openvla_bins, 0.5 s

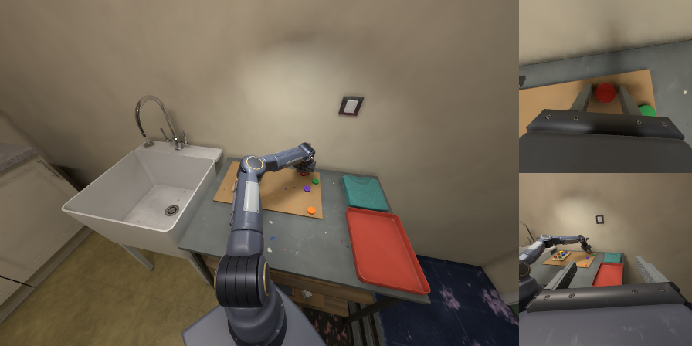R 462 286 105, 1 -60 80, 100 -3 -4, 110. L 255 -8 1004, 18 40 90, 90 30 -32, 51. Base. Head 56 43. Camera 1507, 0 -73 -68

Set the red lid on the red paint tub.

128 128 128 128 128 128 255 128 129 129 128 128 128 0 128 128 128 128 128
